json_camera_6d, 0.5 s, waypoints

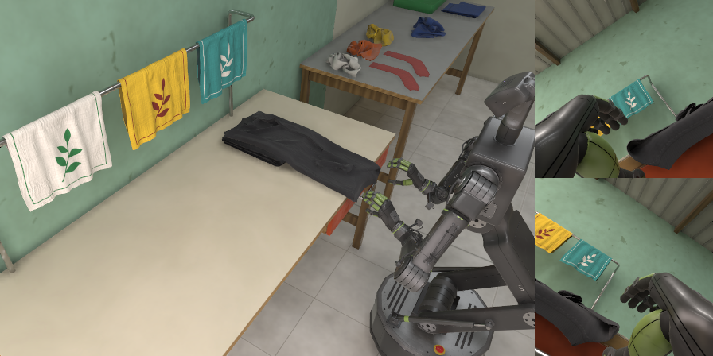R 524 -19 1892, -90 -8 43, -18 -82 -55, 64, tips 15 7 124, 21 86 125, 4 86 125, -13 87 122, -28 88 109. L 397 96 1748, -73 -26 64, 14 86 50, 64, tips 15 -7 124, 21 -86 126, 4 -86 125, -13 -87 121, -27 -89 109. Base. Camera 1968, 3 -77 -63
{"right": {"position": [0.524, -0.019, 1.892], "rotation": [-0.399, 0.570, -0.718, -0.185, -0.817, -0.546], "gripper": 0.064, "thumb": [0.015, 0.007, 0.124], "index": [0.021, 0.086, 0.125], "middle": [0.004, 0.086, 0.125], "ring": [-0.013, 0.087, 0.122], "little": [-0.028, 0.088, 0.109]}, "left": {"position": [0.397, 0.096, 1.748], "rotation": [0.675, -0.449, 0.586, 0.135, 0.855, 0.500], "gripper": 0.064, "thumb": [0.015, -0.007, 0.124], "index": [0.021, -0.086, 0.126], "middle": [0.004, -0.086, 0.125], "ring": [-0.013, -0.087, 0.121], "little": [-0.027, -0.089, 0.109]}, "base": [0.000, 0.000, 0.000]}

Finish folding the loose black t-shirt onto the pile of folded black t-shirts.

{"right": {"position": [0.468, -0.038, 1.922], "rotation": [-0.421, 0.562, -0.713, -0.162, -0.819, -0.550], "gripper": 0.064, "thumb": [0.015, 0.007, 0.124], "index": [0.021, 0.086, 0.125], "middle": [0.004, 0.086, 0.125], "ring": [-0.013, 0.087, 0.122], "little": [-0.028, 0.088, 0.109]}, "left": {"position": [0.336, 0.075, 1.777], "rotation": [0.653, -0.463, 0.600, 0.123, 0.846, 0.520], "gripper": 0.064, "thumb": [0.015, -0.007, 0.124], "index": [0.021, -0.086, 0.126], "middle": [0.004, -0.086, 0.125], "ring": [-0.013, -0.087, 0.121], "little": [-0.027, -0.089, 0.110]}, "base": [0.000, 0.000, 0.000]}
